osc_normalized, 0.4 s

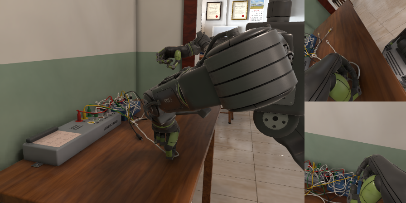R 458 -182 222, 28 58 -76, 92 5 39, 13, tips 17 27 106, 17 67 108, 6 44 75, -10 40 66, -22 39 60. L 261 238 5, 0 0 -100, -21 98 0, 0, tips 18 -38 107, 19 -51 108, 7 -45 63, -10 -43 56, -22 -42 51. Base. Camera 33 881 333, 40 -89 -23, -91 -41 1

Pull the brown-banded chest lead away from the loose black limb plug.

[0.000, 0.000, 0.000, 0.000, 0.000, 0.000, 0.73, 0.000, 0.000, 0.000, 0.000, 0.000, 0.000, 0.000, 0.000, 0.000, 0.000, 0.000, 0.000, 0.000, 0.000, 0.000, -0.031, 0.051, -0.004, -0.001, -0.001, -0.014, 1.00, 0.000, 0.000, 0.000, 0.000, 0.000, 0.000, 0.000, 0.000, 0.000, 0.000, 0.000, 0.000, 0.000, 0.000, 0.000, 0.000, 0.000, 0.000]
